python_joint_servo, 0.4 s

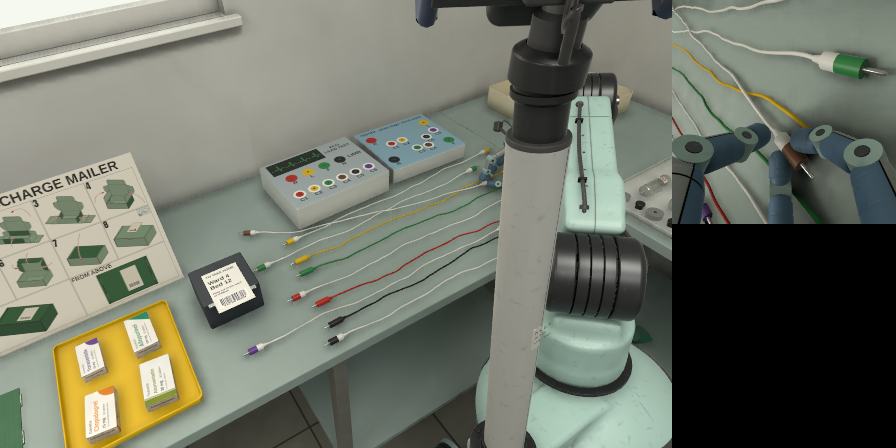R joints 49 65 56 43 90 40, 450 -326 18, 18 73 -67, -17 -64 -75, 15, tips 0 -21 147, 12 8 145, -11 3 145. Torso joints 269. Base. Camera -252 528 785, 67 -36 -65, -52 -85 -6
arm.servo_j([0.857, 1.128, 0.972, 0.747, 1.572, 0.691])
arm.gripper.move(0.015)
arm.move_thumb(0.000, -0.021, 0.147)
arm.move_index(0.012, 0.008, 0.145)
arm.move_middle(-0.011, 0.003, 0.145)
torso.move(0.269)
base.move(0.000, 0.000, 0.000)

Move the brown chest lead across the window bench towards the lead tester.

arm.servo_j([0.856, 1.128, 0.975, 0.748, 1.567, 0.689])
arm.gripper.move(0.023)
arm.move_thumb(0.000, -0.026, 0.147)
arm.move_index(0.024, 0.014, 0.146)
arm.move_middle(-0.023, 0.015, 0.147)
